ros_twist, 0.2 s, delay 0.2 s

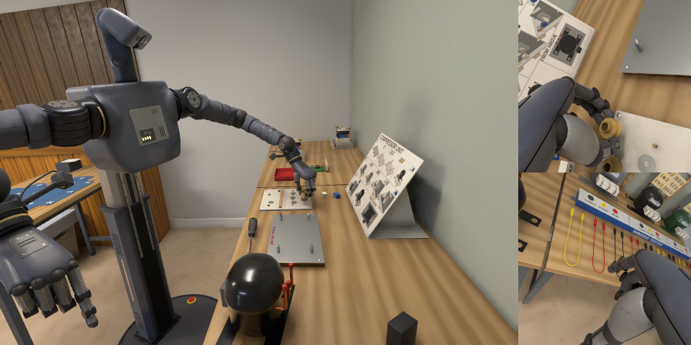R 431 -480 230, 0 0 -100, 100 0 0, 72, tips 15 -12 123, 15 105 124, 6 43 74, -10 40 66, -22 39 60. L 486 398 60, 0 0 -100, -92 40 0, 22, tips 15 -28 124, 24 -66 125, 7 -64 125, -10 -42 60, -22 -40 54. Base. Camera 873 -628 538, -48 82 -32, 88 48 -8

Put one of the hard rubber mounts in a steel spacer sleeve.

right_twist: {linear: {x: 0.000, y: 0.000, z: 0.000}, angular: {x: 0.00, y: 0.00, z: 0.00}}
right_gripper: {position: 0.071}
right_thumb: {thumb_x: 0.000, thumb_y: 0.000, thumb_z: 0.000}
right_index: {index_x: 0.000, index_y: 0.000, index_z: 0.000}
right_middle: {middle_x: 0.000, middle_y: 0.000, middle_z: 0.000}
right_ring: {ring_x: 0.000, ring_y: 0.000, ring_z: 0.000}
right_little: {little_x: 0.000, little_y: 0.000, little_z: 0.000}
left_twist: {linear: {x: 0.056, y: -0.130, z: 0.033}, angular: {x: 0.00, y: 0.00, z: 0.00}}
left_gripper: {position: 0.007}
left_thumb: {thumb_x: 0.005, thumb_y: -0.001, thumb_z: 0.000}
left_index: {index_x: 0.000, index_y: 0.000, index_z: 0.000}
left_middle: {middle_x: 0.000, middle_y: 0.000, middle_z: 0.000}
left_ring: {ring_x: 0.000, ring_y: 0.000, ring_z: 0.000}
left_little: {little_x: 0.000, little_y: 0.000, little_z: 0.000}
cmd_vel: {linear: {x: 0.000, y: 0.000}, angular: {z: 0.00}}
